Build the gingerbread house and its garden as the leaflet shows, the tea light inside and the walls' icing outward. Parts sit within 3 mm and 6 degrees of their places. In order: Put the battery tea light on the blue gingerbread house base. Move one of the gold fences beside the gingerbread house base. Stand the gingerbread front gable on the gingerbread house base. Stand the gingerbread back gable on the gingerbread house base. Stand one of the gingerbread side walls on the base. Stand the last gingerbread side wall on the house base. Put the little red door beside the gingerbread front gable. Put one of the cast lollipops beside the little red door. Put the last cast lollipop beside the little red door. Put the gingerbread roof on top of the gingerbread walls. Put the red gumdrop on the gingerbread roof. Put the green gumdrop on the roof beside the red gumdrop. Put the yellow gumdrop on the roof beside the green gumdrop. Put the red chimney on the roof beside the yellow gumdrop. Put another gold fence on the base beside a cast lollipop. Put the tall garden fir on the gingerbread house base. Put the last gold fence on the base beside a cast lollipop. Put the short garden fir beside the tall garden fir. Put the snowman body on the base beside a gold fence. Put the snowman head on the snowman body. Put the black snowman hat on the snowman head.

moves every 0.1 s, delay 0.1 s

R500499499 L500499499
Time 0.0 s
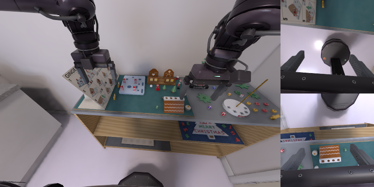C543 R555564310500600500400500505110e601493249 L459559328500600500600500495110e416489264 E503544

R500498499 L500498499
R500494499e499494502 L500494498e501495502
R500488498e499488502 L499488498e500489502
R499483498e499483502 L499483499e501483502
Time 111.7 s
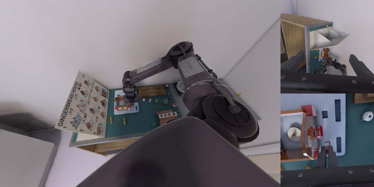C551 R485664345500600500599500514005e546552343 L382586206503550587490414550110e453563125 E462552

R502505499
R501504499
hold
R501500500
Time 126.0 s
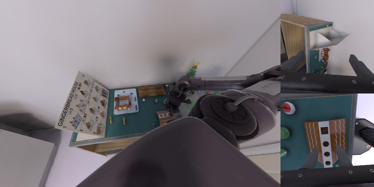C551 R551654323501600500517500401044e611549299 L382586207503550587491414550110e452563126 E462552

R500512502500499501500
R501510500
R501506499
hold
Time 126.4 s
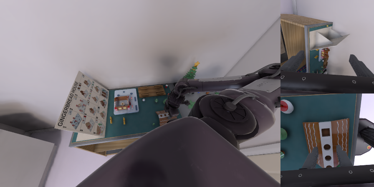C551 R551658323500600500518500402044e610549301 L382586207503550586491414550110e452563125 E462552

hold
R500499500500501500460
R500500500500501500460
R500500500500500500460
R500500499500500500460
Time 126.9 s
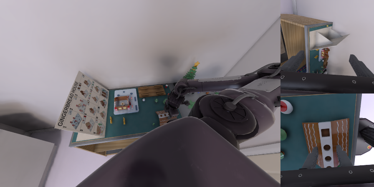C551 R551658324500600500517500401035e610549301 L382586207503550587491414550110e452563125 E462552

R500499500500500500472
hold
hold
hold
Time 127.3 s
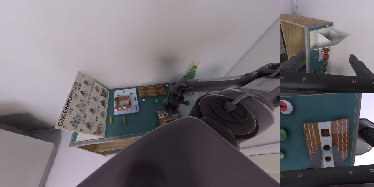C551 R551658324500600500517500401025e610549301 L382586207503550587491414550110e452563125 E462552

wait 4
R501499498
hold
hold
hold
R500491500
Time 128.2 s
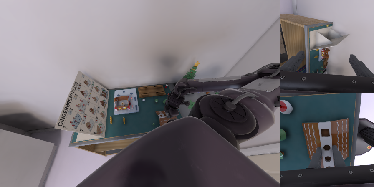C551 R551658323500600500517500401025e610549301 L382586207503550587491414550110e452563125 E462552

R499482500500498500500
R494475501500493500500
R488470504500488500500
R480473506500480500500
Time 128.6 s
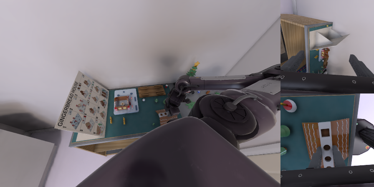C551 R549650324500600500524500403025e610548299 L382586207503550587491414550110e452563126 E462552

R473479509500472500500
R469483511500469500500
R468484511500468500500
R468483510500468500500
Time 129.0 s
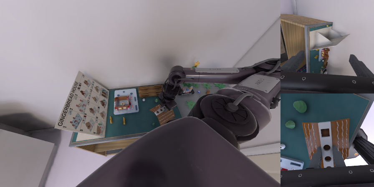C551 R537641328500600500562500422025e603549312 L382586207503550587491414550110e452563125 E462552

R469483510500469500500
R469483510500468500500
R469484509500468500500e473495526 Le499500500
R469484509500468501500e473493523
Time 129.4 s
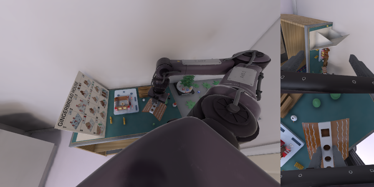C551 R523633333500600499592499461025e591549325 L382586206503550586491414550110e452564125 E462552

R470483510501468501500e473491520
R470483510501469500500e471490520
R469483510500469500500e469485519
R469485509500468500500e468479516
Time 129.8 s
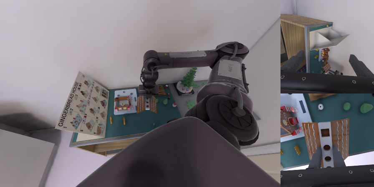C551 R509627337500600500600500510025e578544334 L382586206503550586490414550110e452564125 E462552

R469488510500468501500e466472512
R469494510500468501500e465470509
R469497510501468501500e464475507
R470501510501468500500e464485507
